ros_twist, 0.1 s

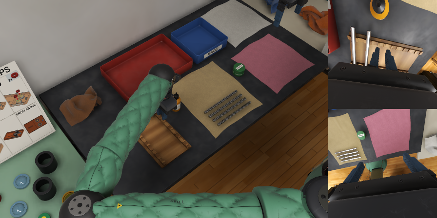R 611 -300 288, 0 0 -100, 0 -100 0, 110. L 676 238 67, 0 0 -100, -100 0 0, 17. Base. Camera 106 683 1091, 46 -37 -81, -62 -78 0

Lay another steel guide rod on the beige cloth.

right_twist: {linear: {x: 0.000, y: 0.000, z: 0.000}, angular: {x: 0.00, y: 0.00, z: 0.00}}
right_gripper: {position: 0.110}
left_twist: {linear: {x: 0.139, y: 0.151, z: -0.009}, angular: {x: 0.00, y: 0.00, z: 0.00}}
left_gripper: {position: 0.017}
cmd_vel: {linear: {x: 0.000, y: 0.000}, angular: {z: 0.00}}
